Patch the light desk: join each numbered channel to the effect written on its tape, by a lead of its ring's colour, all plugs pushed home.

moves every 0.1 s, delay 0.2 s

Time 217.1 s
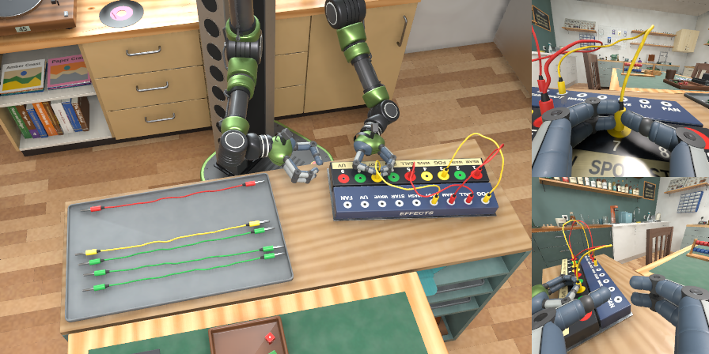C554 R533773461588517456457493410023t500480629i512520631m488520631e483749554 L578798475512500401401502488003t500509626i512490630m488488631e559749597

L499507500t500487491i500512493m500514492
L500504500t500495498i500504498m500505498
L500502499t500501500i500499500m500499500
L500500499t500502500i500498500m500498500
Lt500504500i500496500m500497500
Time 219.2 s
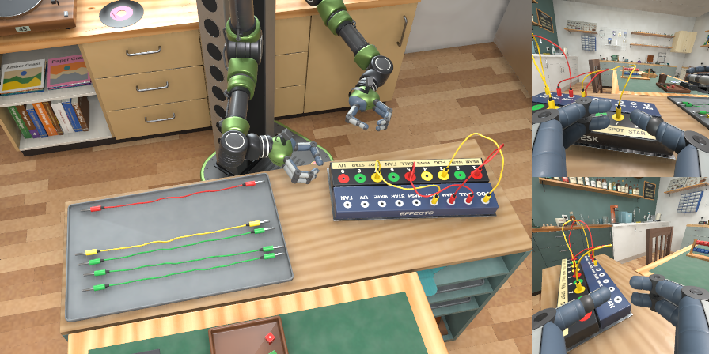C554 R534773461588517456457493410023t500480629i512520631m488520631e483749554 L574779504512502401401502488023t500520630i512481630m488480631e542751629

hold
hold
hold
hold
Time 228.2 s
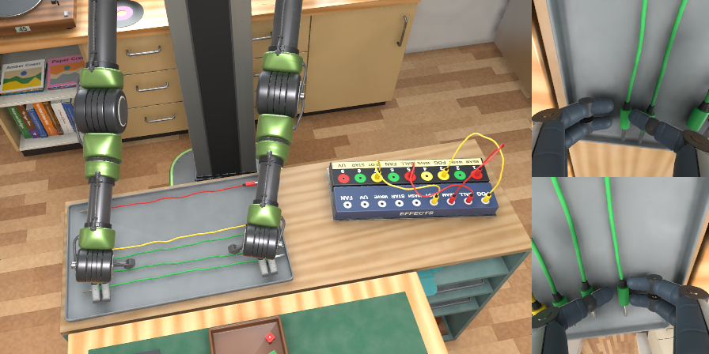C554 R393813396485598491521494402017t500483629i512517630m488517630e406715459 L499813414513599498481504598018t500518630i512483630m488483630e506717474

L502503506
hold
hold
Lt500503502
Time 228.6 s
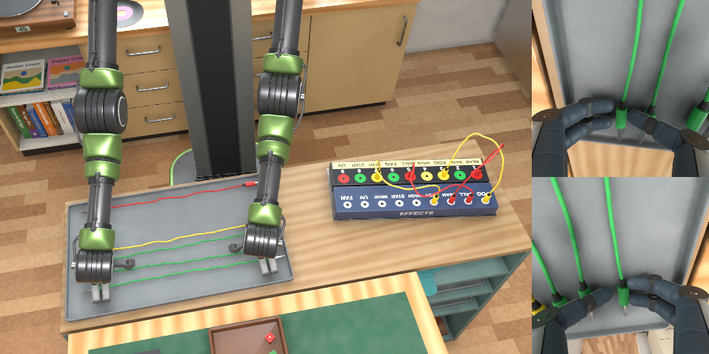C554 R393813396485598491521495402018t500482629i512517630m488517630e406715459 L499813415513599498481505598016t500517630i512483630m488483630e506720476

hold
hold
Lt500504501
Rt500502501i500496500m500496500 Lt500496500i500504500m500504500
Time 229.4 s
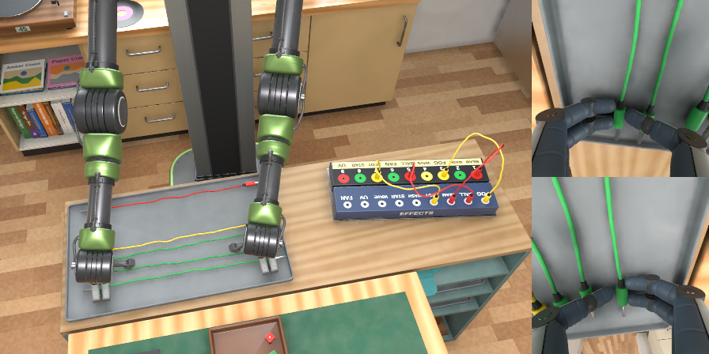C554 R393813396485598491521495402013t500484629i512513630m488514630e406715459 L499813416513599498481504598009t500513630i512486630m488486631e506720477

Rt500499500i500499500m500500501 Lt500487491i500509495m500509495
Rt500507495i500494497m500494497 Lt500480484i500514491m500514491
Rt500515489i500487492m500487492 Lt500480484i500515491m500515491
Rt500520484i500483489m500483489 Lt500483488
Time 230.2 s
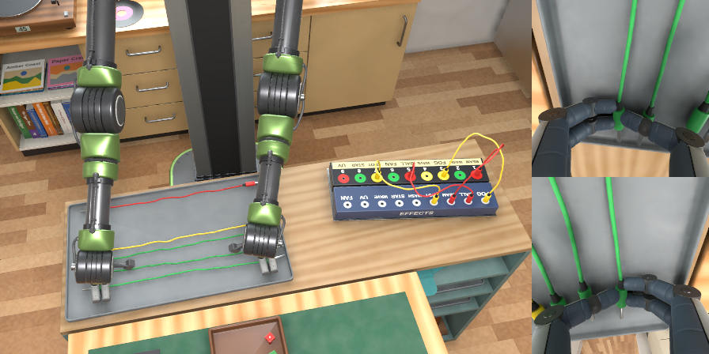C554 R392814396485598491521494402004t500491625i512511629m488512630e406711457 L499814415513599498481505598004t500509625i512488630m488488630e506720477

hold
hold
hold
hold
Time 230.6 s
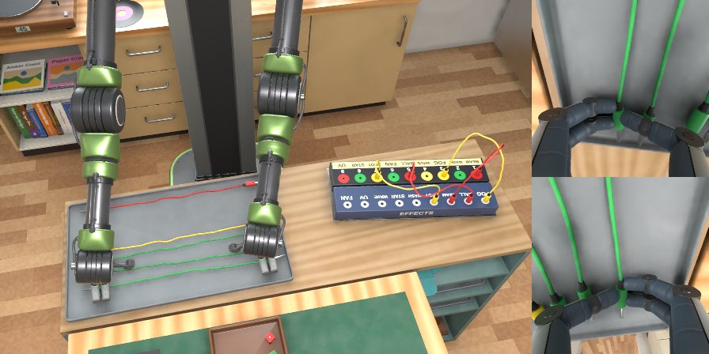C554 R392814396485598491521494402004t500491625i512511629m488512630e406711457 L499814415513599498481505598004t500508625i512488630m488487630e506720477

R500498501498500500500 L500498502496500499500
R501494501495500499500 L499494502491500499500
R504488501491500498500 L498488502484499498500
R507481501487501495500 L497481502478499499500
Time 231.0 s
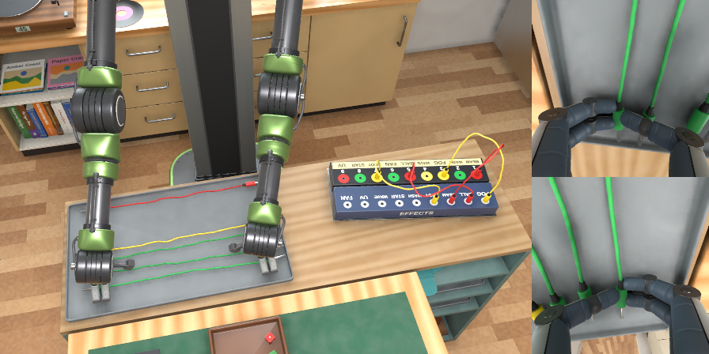C554 R392814395485598490521494402004t500491625i512511630m488512630e406712458 L499814415514599496481507598004t500508625i512488630m488487630e506721478

R515475496486502489500 L498476499477496504500
R524474488486504482500 L499474494478494511500
R535474480488505474500 L502473489483491521500
R544476475490507468500 L504472486487489529500
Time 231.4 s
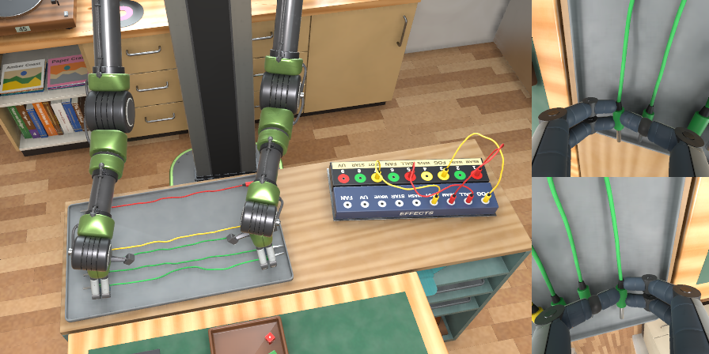C554 R395809394491597479519481404004t500491625i512511630m488512630e405729472 L498809415513596476479526594004t500508625i512488630m488487630e508735494

R549475478492508464500 L508469490489488534500
R551473485493509462500 L510464496488488536500
R551471499493509461500 L514459506486488536500
R551470511494509461500 L516454514485488536500
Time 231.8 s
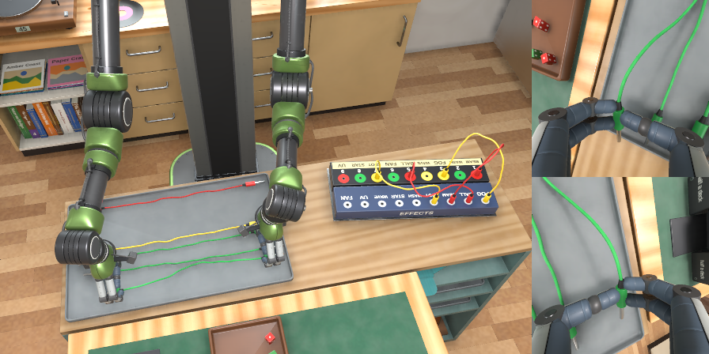C554 R409802387520593468503467406004t500491625i512511630m488512630e403730474 L499800410490592462460531586004t500508625i512488630m488487630e514740502

R550471524494509461500 L518450522483487535500
R550471534495509460500 L520448528481487534500
R548472544495510460500 L521448533480487533500
R546472552496510460500 L522447537478487532500
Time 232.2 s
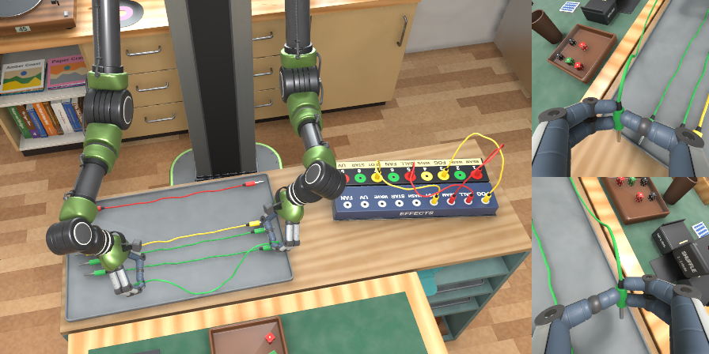C554 R425793390551576459480464409004t500491625i512511630m488512630e402735480 L503786414464576446438524575004t500508625i512488630m488487630e521746514

R545472560497510461500 L523446541477487531500
R544472565497509461500 L523446543476486529500
R541472567497509463500 L522448543476486527500
R537473565498508465500 L521451541477487524500
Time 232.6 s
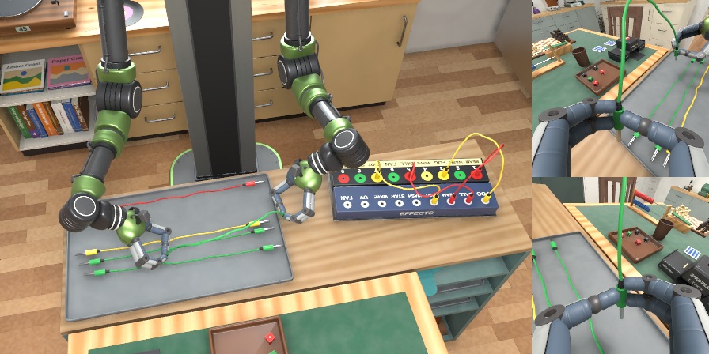C554 R440784404572549450458474413004t500491625i512511630m488512630e402745500 L509769424452547426422516561004t500508625i512488630m488487630e521751533

R530478555499506471500 L517459534481490519500
R522483542499504478500 L513469526485492514500
R514490526499502486500 L508482516
L504491508
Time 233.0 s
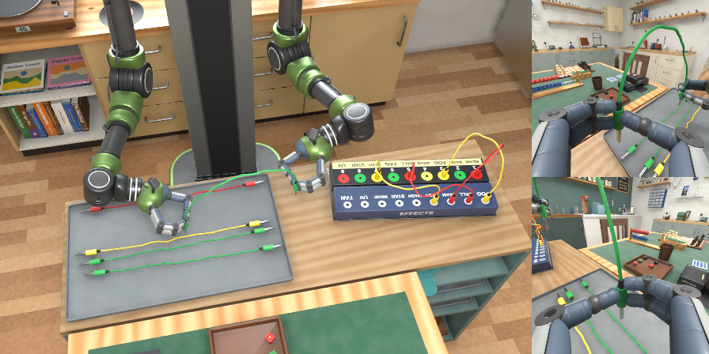C554 R451775423579521443444489418004t500491625i512511630m488512630e405751523 L516754436455517412412508547004t500508625i512488630m488487630e515752550

L502496503498499502500
hold
hold
R500499502
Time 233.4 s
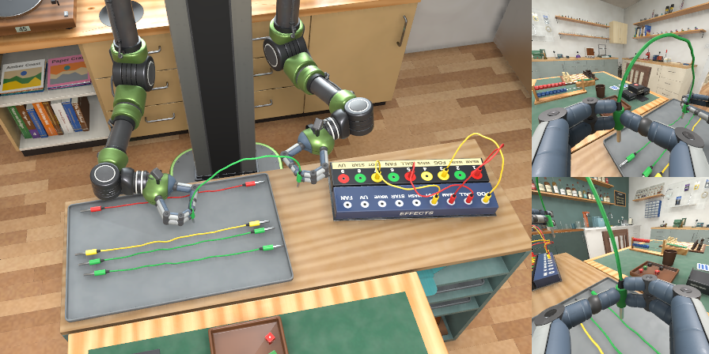C554 R454773427580514442442494419004t500491625i512511630m488512630e406752530 L517750438457510410410506544004t500508625i512488630m488487630e512751554

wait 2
L499500502
hold
L499500502
hold
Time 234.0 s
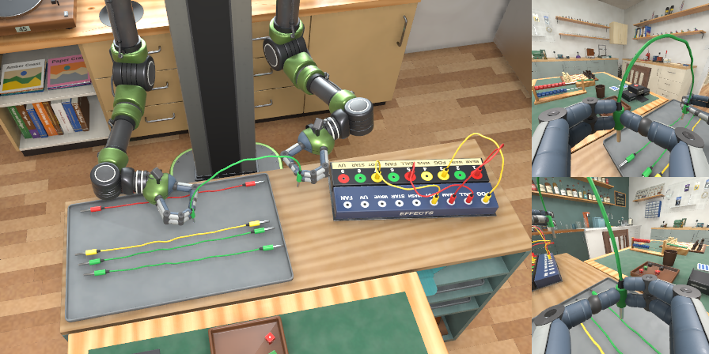C554 R454773427580514442442494419004t500491625i512511630m488512630e406752531 L517750438457509410410506544004t500508625i512488630m488487630e512751554

hold
B500502503
B500506512
B500513526
B500520541
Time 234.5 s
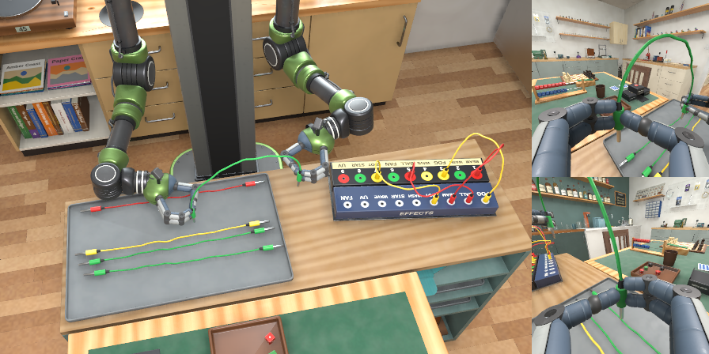C554 R455773427581514442443494418004t500491625i512511630m488512630e407752531 L518751439457509410410506543004t500508625i512488630m488487630e512751554

B499527553
B499532564
B498536571
B498537576
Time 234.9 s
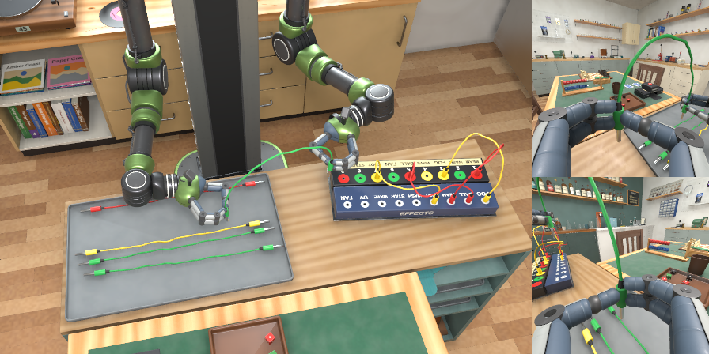C554 R480773429587514453453494412004t500491625i512511630m488512630e417752526 L541751448469509405405506532004t500508625i512488630m488487630e520751561

B498538577
B498537576
B498535571
B499530563
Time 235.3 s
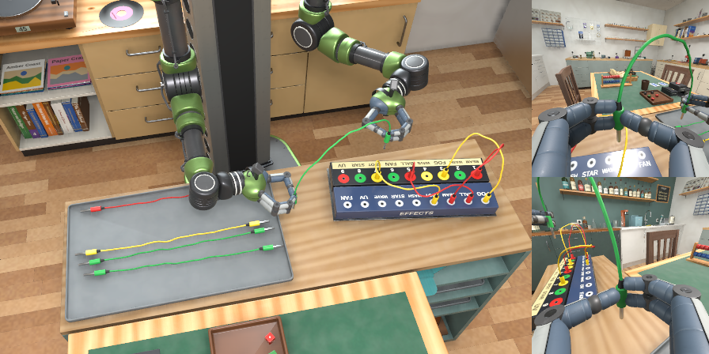C554 R523773440595514473473494404004t500491625i512511630m488512630e440752521 L579751472490509401401506511004t500508625i512488630m488487630e533751577

B500525552
B500519539
B500512524
B500505510
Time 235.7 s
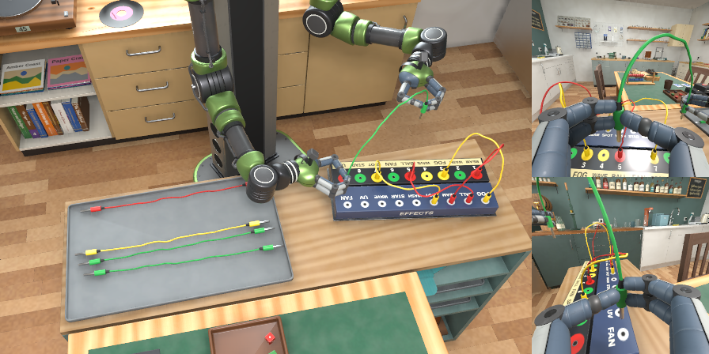C554 R555773455598514489490494401004t500491625i512511630m488512630e460752521 L604751496507509401400505494004t500508625i512488630m488487630e541751592

hold
hold
hold
hold
